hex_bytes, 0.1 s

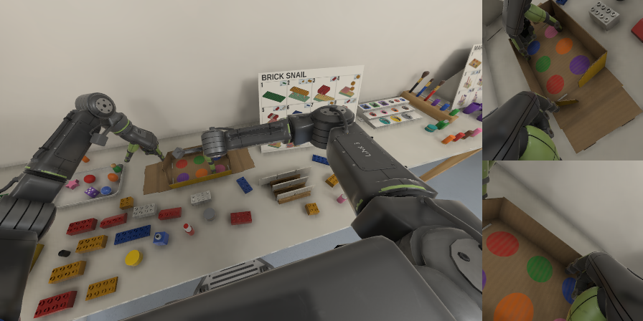R -118 503 400, -2 100 0, -29 0 96, 69, tips 15 -11 122, 15 103 125, 6 43 74, -10 40 66, -22 39 60. L -350 463 376, -33 94 -9, -90 -34 -27, 72, tips 15 12 123, 15 -106 124, 6 -43 75, -10 -40 67, -21 -39 60. Base. Head -15 51. Camera 516, 0 78 63, 100 0 0

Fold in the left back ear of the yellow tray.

8008008008008008006FF8008008008008008008008008008008008008008008008177747CB800800800404800800800800800800800800800800800800800800800800800800800800
